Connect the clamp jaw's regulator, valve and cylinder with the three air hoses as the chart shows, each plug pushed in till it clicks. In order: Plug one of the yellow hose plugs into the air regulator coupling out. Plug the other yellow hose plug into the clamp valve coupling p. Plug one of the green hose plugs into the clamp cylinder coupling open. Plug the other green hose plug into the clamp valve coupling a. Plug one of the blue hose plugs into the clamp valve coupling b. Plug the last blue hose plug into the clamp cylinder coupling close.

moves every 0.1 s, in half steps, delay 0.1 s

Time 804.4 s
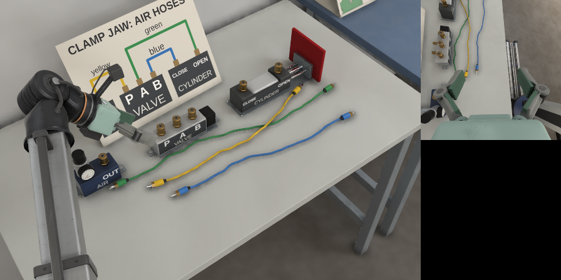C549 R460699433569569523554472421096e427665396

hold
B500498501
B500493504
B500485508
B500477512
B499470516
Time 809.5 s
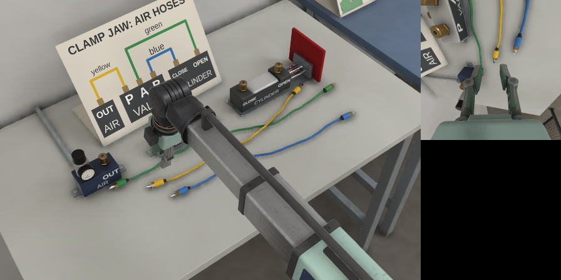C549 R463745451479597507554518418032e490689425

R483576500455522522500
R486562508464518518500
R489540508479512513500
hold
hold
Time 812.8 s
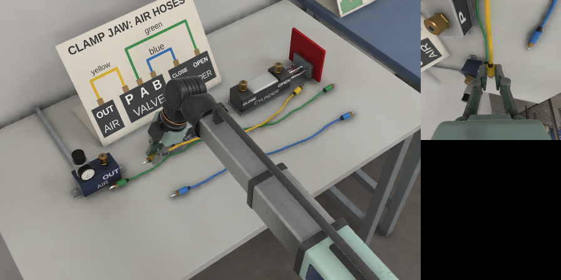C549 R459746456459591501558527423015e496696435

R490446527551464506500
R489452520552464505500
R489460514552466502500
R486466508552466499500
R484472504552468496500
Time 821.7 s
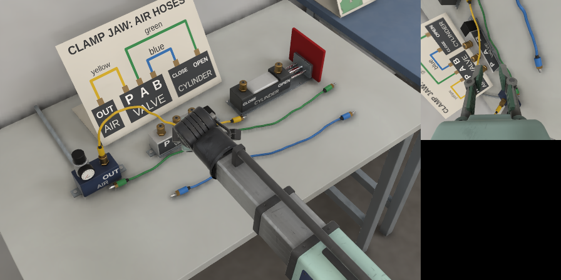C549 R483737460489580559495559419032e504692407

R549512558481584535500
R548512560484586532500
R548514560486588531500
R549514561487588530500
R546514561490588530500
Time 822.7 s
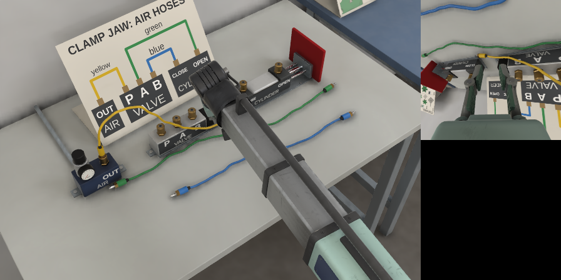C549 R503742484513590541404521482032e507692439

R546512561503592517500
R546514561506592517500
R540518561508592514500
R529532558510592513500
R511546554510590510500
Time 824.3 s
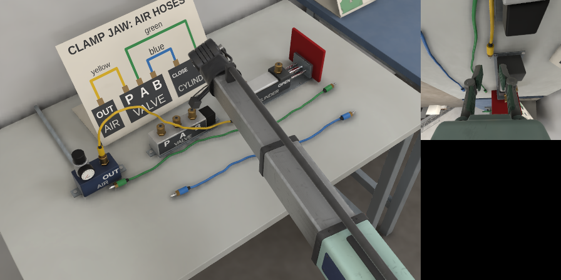C549 R512755506533592521448500585032e504702471

R499546496491510534500
R497544497493508527500
R499542499496504518500
R500536500
R500528500
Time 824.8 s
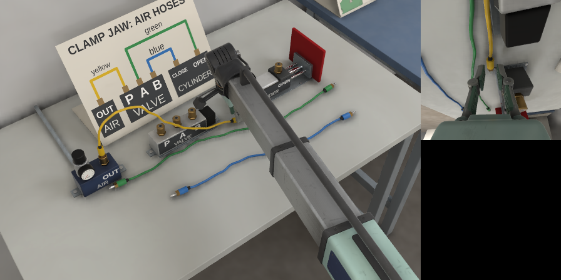C549 R511764505515598515453494588023e512707474

R500516500
hold
hold
R500500500500500500477
hold
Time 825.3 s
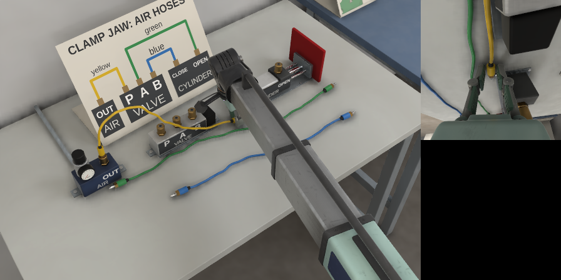C549 R511767505513598515453493588023e513710474

hold
hold
hold
hold
hold
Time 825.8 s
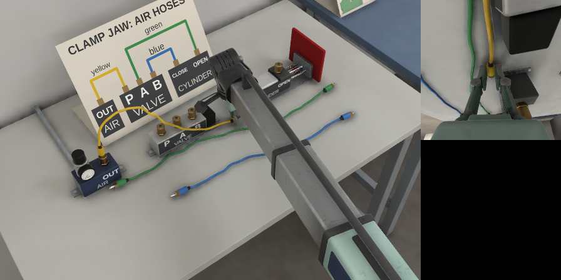C549 R511767505513598515453493588015e513710474

hold
R503480494503504503500
R504458487508508506500
R503430475517516514500
R496416459524524524500
R485422445528532531500
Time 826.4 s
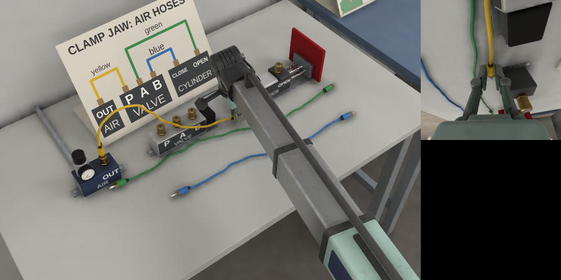C549 R512762504511598518457489589015e515705470

R474432433529538538500
R465444428528542543500
R460450425525542545500
R460452425524542547500
R457454425522540548500
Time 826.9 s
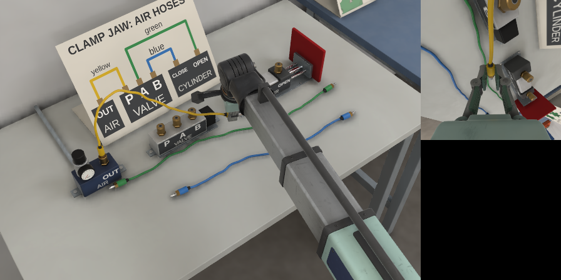C549 R507748491494593536487463592015e520696447

R457456428522538551500
R454458433519536554500
R448462442518534555500
R441466451515534558500
R432472463514532560500
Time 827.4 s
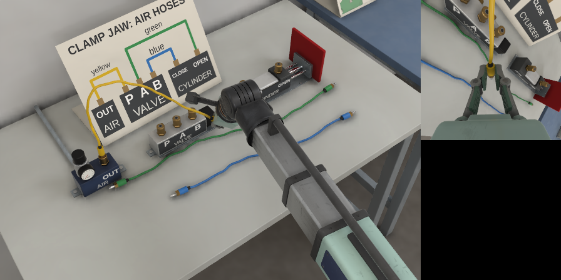C549 R498739477475581553526453584015e523694424

R425476472512530561500
R415480482511526559500
R411484492509524561500
R407490502507522564500
R408496512505520565500
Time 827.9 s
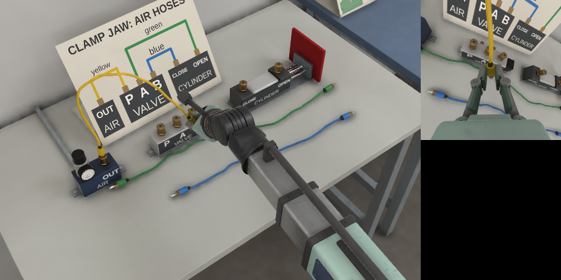C549 R482735471457561566560465571015e519700412

R412504528504518561500
R423510542502514557500
R439516546502510548500
R456516543501506538500
R473510529501504524500
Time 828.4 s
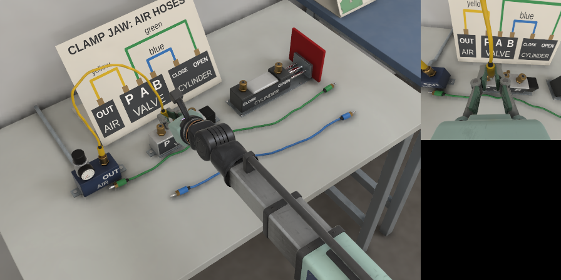C549 R465735477445539574578492562015e510711414

hold
R496502507
hold
hold
hold
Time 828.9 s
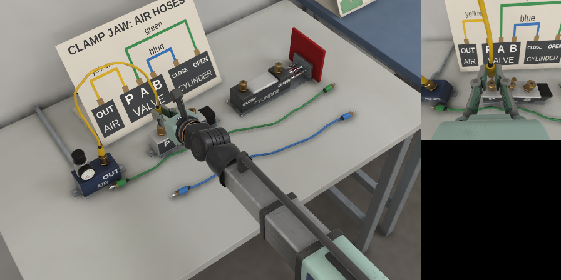C549 R462737481442533575579500561015e508715417

R499510499
R499520499
R499526499
R500526500
R500526500
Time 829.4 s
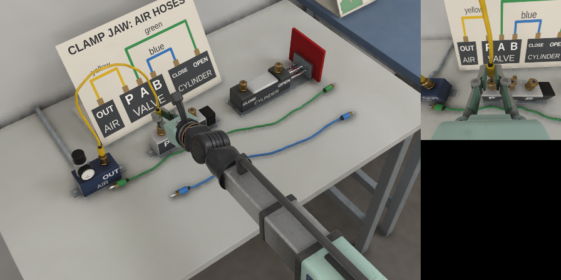C549 R462740481442533575579500561015e508717417

R500526500
R500526500
R500524500
R500526500
R500530500
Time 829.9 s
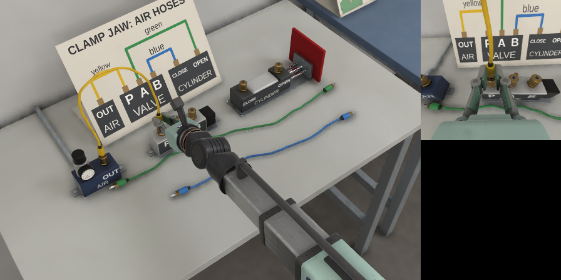C549 R462744481442532575579500561015e508721417

R500526500
R499528501
R499528501
R499524501
R499510501
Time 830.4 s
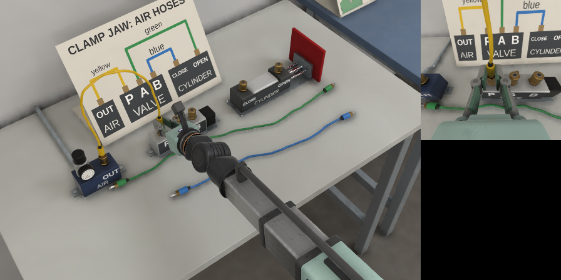C549 R462746481442531576580500561015e508724417

R499502501
R499500501
R499498501
hold
hold
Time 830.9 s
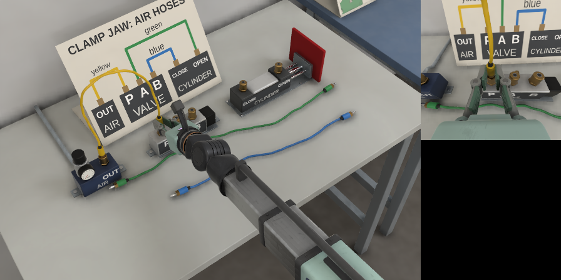C549 R462746481442533575579500561015e508723417

hold
R500498500500500500511
hold
hold
hold
hold
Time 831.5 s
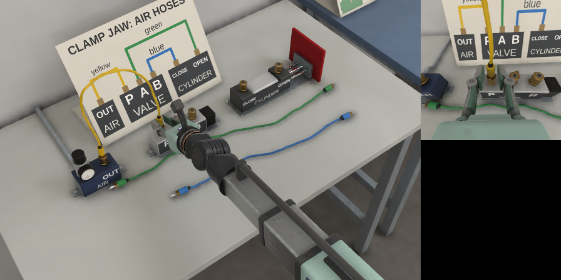C549 R462746481443533575579500561026e508723418

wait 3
R511492486497500497500
R524484468493500496506
R541474445487500490500
R559468437485500484500
R587470460489496472500
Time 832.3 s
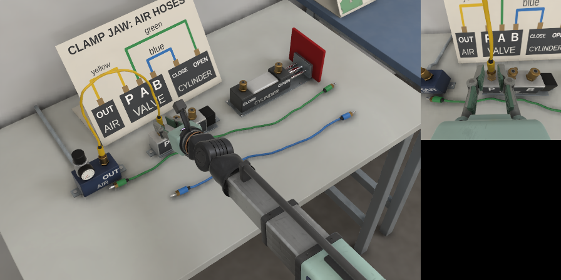C549 R465744477443537574579500561027e511719414

R613476495498492460500
R633482524503488452500
R640486537505486448500
R641488541506484446500
R642490545505482445500
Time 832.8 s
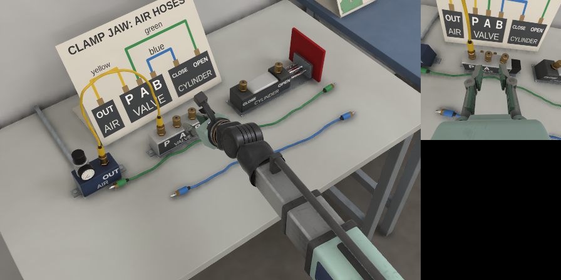C549 R487739475451552570574481565032e526708413

R641492549505480445500
R640496554505478445491
R635500558502478445500
R632502561500476446500
R628506565498476446500
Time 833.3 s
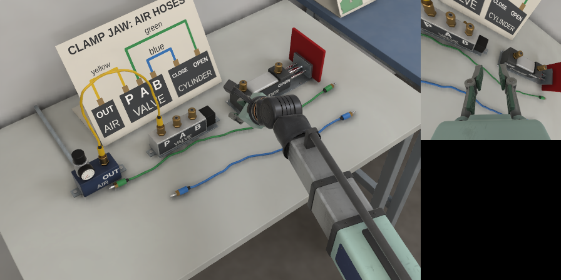C549 R515737485464566566551455573026e543700424

R625508568496474448500
R622512573496472448500
R620514576495472449500
R617518579493470450500
R614520582491470450500
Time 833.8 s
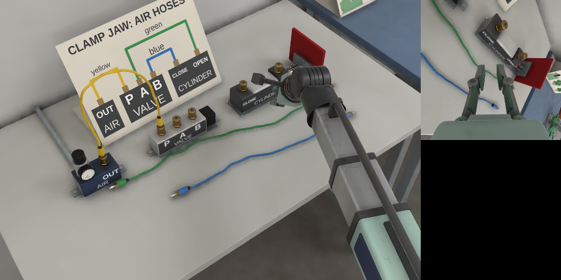C549 R540739499479578559517444581023e557696440

R610524583489468452500
R608524584489468452500
R610524586488466453500
R610524586485466453500
R610524586482466456500
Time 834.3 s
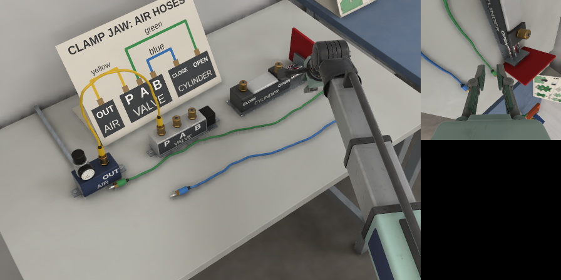C549 R562744515494586550480450584023e568695462

R605526584481466457500
R591540579481466460500
R569554570481468463500
R541560553485474470500
R515558535489480477500
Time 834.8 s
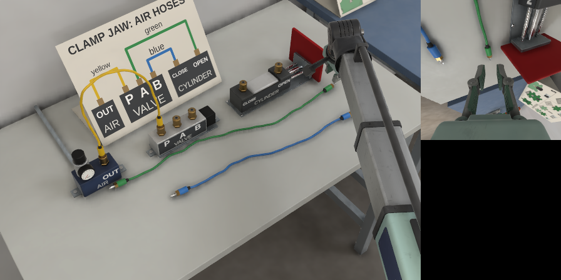C549 R582751532509591539448471580023e578699484

R503540520
R497522508496494493500
hold
hold
hold
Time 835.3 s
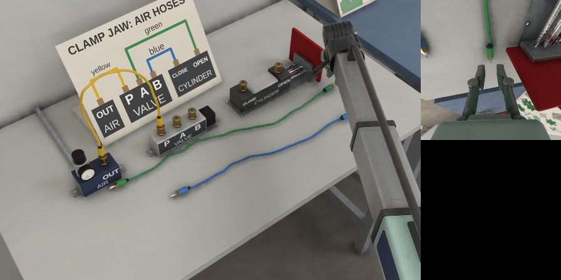C549 R584758536515592535439481577023e576705491

hold
R490518499
R480536497
R479546498
R484544498
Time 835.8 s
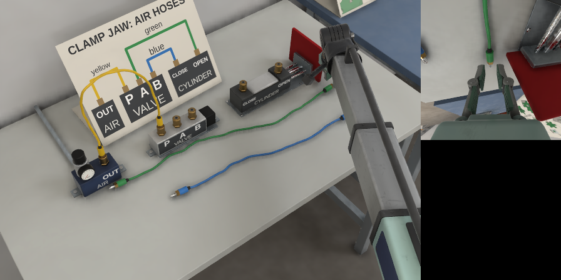C549 R582762536516592535439481577023e575707491

R493534499
R496526499
hold
hold
R500506500
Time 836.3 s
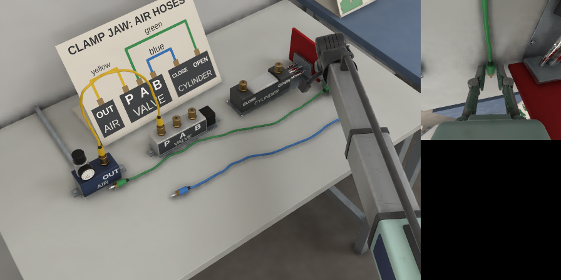C549 R581767536516592535439481577023e573713491

R500506500500498500477
hold
hold
hold
hold
hold
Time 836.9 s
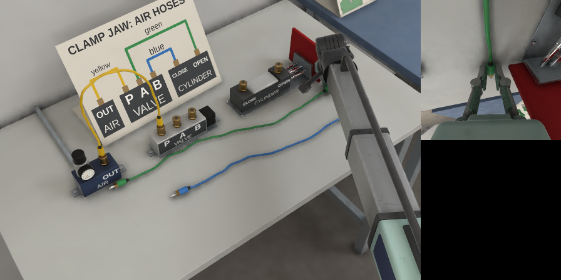C549 R581767536515592536438481576015e574713491

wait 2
R499482501500502503500
R500458500503506506500
R504426499508512514500
R509408492514520523500
R514412489520528531500
R517426486522532537500
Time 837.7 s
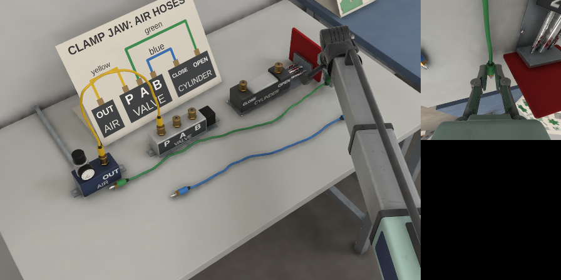C549 R581758536512592538444475579015e576705489

R519438485521534541500
R519446485521534544500
R519450485519534545500
R516452485518534547500
R510456487517534548500
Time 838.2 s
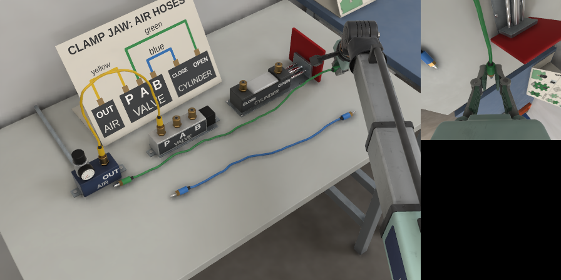C549 R585745532497587550473451583015e586696479

R507462487514532551500
R501468490512530552500
R499470490512530552500
R494472491509528552500
R492474491508528554500
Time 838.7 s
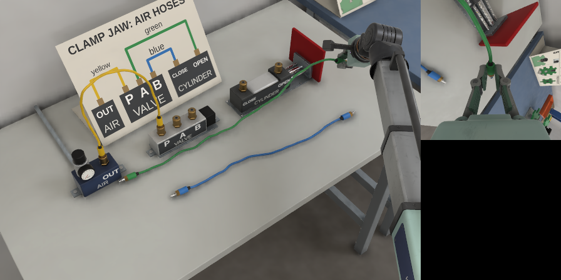C549 R586737530481577561512440579015e596694471

R492476491507526555500
R492478491504524555500
R487480493502522557500
R479484493501522558500
R472488494501520558500
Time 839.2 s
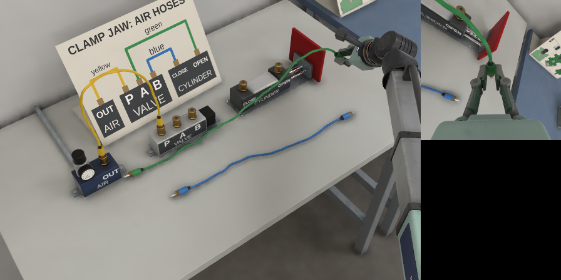C549 R584733528465564568547449572015e601697465

R466492494498518558500
R459496495497516559500
R451502495495514558500
R429508499494514557500
R409510508494512554500
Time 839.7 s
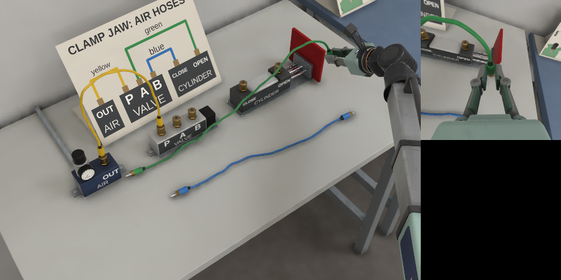C549 R577731527452548573572475565015e602703461

R388514520494508542500
R378516533497504531500
R387516541498502518500
R403516547
R425512546500500506500
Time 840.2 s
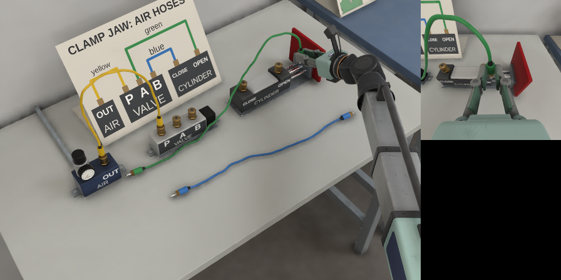C549 R556734532444536575579498561015e588712464

R444508541
R466504528
hold
R494500506
hold
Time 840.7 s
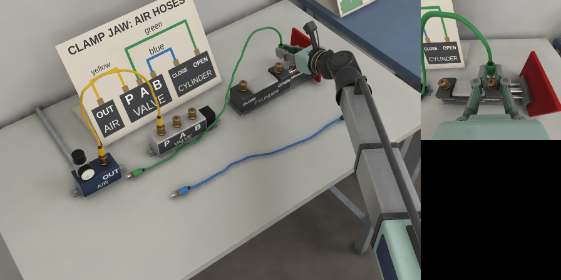C549 R545736539443534575580500561015e578714472

hold
hold
hold
R499510499
R500518497
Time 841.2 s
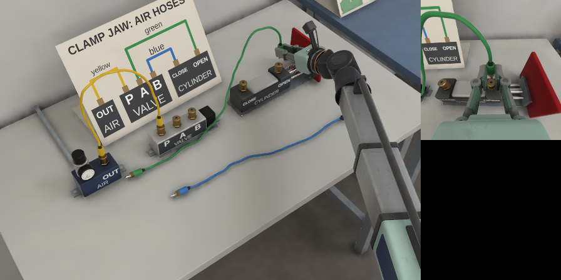C549 R545736539443534575580500561015e578714472

R500526497
R499526499
R499526499
R500526500
R500524500
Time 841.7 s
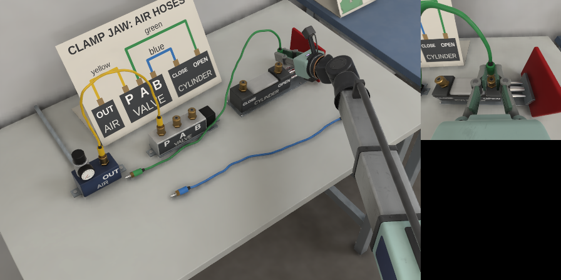C549 R545740539443534575579500561015e578718472

R500524500
R500524500
R500528500
R500528500
R500528500
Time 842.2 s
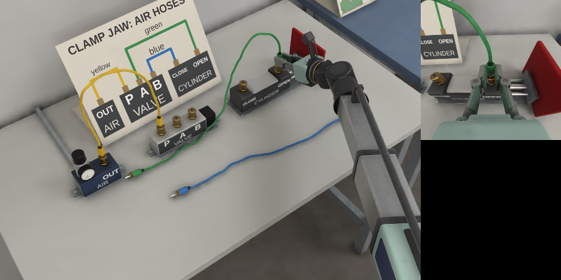C549 R545744539443533575580500561015e578722472

hold
R499524501
R499516501
R499502501
R499498501
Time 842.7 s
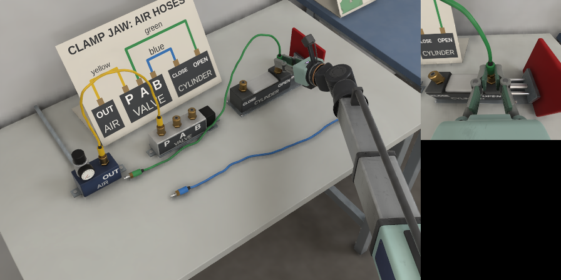C549 R545745539443533575580500560015e578723471

R500496500
R500496500
hold
hold
hold
